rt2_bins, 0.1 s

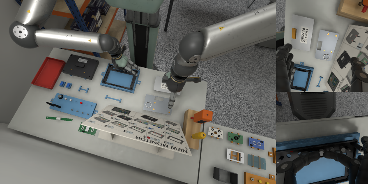R 251 -27 24, -1 15 -99, 1 99 15, 6, tips 0 -13 129, 23 89 139, 0 10 131, -23 89 139. L 383 261 186, -1 1 -100, 98 19 -1, 126, tips 0 76 145, 23 -74 147, 0 -74 147, -23 -74 147. Base. Camera 642 184 789, -33 -11 -94, -26 97 -2

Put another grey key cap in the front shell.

0 128 128 128 128 128 128 251 128 128 128 128 128 128 128 129 129 128 128 128 128 128 128 128 128 128 0 128 128 128 128 128 128 128 128 128 128 128 128 128 128 128
